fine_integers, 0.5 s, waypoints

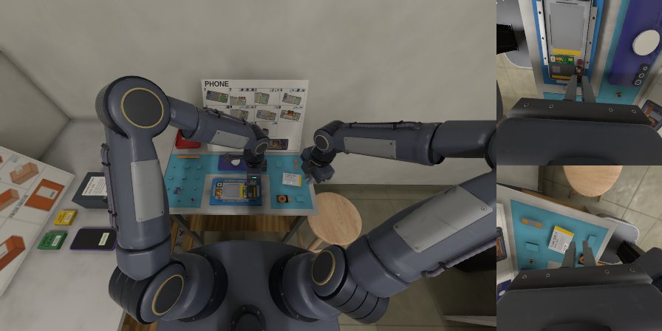R 381 -218 856, 0 0 -100, -94 -35 0, 13. L 403 -19 812, -3 0 -100, 100 -1 -3, 9. Base. Head 0 56. Camera 44 -1 1445, 56 0 -83, 0 -100 0
38131,-21791,85618,-25798,17850,12,1263,40281,-1948,81168,-22189,-21861,313,881,0,0,0,-1,9766

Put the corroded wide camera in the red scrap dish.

38132,-21743,85629,-25804,17856,5,1263,49705,15835,82833,-21892,-22217,382,1,-1,-10,-2,-10,9762
